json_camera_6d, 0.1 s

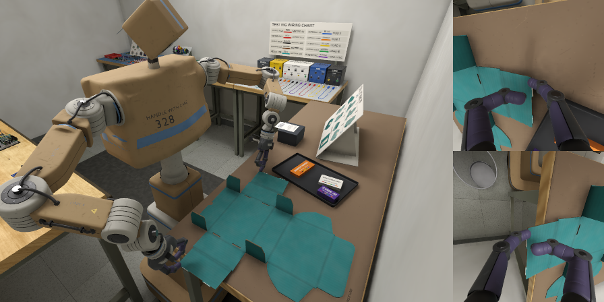R -147 344 734, 23 62 75, 51 -73 45, 0, tips 0 -3 148, 0 11 108. L 158 80 1108, -14 95 29, 54 -17 83, 1, tips 0 6 149, 0 -12 108. Base. Camera 719, -5 -83 -55
{"right": {"position": [-0.147, 0.344, 0.734], "rotation": [-0.827, -0.277, 0.490, 0.512, -0.730, 0.452], "gripper": 0.000, "thumb": [0.000, -0.003, 0.148], "index": [0.000, 0.011, 0.108]}, "left": {"position": [0.158, 0.080, 1.108], "rotation": [-0.831, -0.273, 0.484, 0.537, -0.172, 0.826], "gripper": 0.001, "thumb": [0.000, 0.006, 0.149], "index": [0.000, -0.012, 0.108]}, "base": [0.000, 0.000, 0.000]}

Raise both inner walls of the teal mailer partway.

{"right": {"position": [-0.143, 0.324, 0.730], "rotation": [-0.828, -0.276, 0.488, 0.509, -0.734, 0.449], "gripper": 0.000, "thumb": [0.000, 0.003, 0.145], "index": [0.000, 0.011, 0.108]}, "left": {"position": [0.152, 0.070, 1.091], "rotation": [-0.831, -0.272, 0.485, 0.537, -0.166, 0.827], "gripper": 0.000, "thumb": [0.000, 0.000, 0.147], "index": [0.000, -0.012, 0.108]}, "base": [0.000, 0.000, 0.000]}
